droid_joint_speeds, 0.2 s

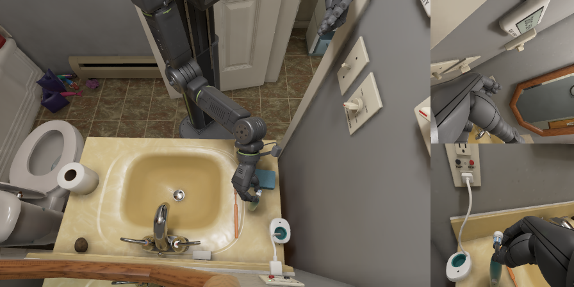R joints 5 1 1 96 144 67 -80, 539 -303 951, 58 6 -81, 10 -100 0, 3, tips 13 31 105, 20 47 106, 5 46 106, -8 34 56, -18 33 50. L joints 42 23 -37 136 50 -58 125, 403 -72 1366, -16 -98 10, -91 18 37, 81, tips 13 10 103, 18 -89 104, 3 -89 105, -11 -90 102, -24 -88 86. Torso joints 904. Camera 587 -459 1641, -34 24 -91, 67 74 -5

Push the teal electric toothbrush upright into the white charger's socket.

[0.00, 0.00, 0.00, 0.04, 0.00, 0.04, -0.02, 1.00, 0.000, 0.014, -0.004, 0.001, -0.007, -0.005, 0.000, 0.000, 0.000, 0.000, 0.000, -0.011, -0.001, -0.002, -0.009, 0.00, 0.00, 0.00, 0.00, 0.00, 0.00, 0.00, 0.00, 0.000, 0.000, 0.000, 0.000, 0.000, 0.000, 0.000, 0.000, 0.000, 0.000, 0.000, 0.000, 0.000, 0.000, 0.000, 0.000]
